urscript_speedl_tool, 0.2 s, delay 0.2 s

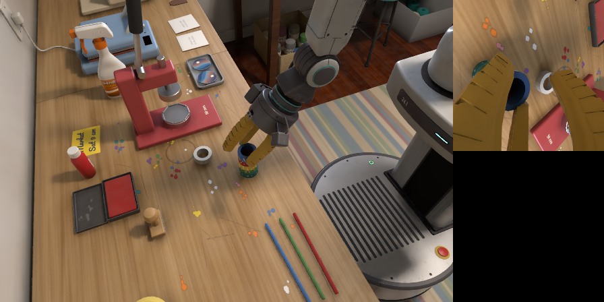R -8 562 427, -57 81 -14, -79 -59 -19, 46. Camera 1409, -5 79 60, 100 7 0

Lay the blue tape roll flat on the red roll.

speedl(in_tool([0.000, 0.000, 0.000, 0.00, 0.00, 0.00]), a=5)
rq_move(85)
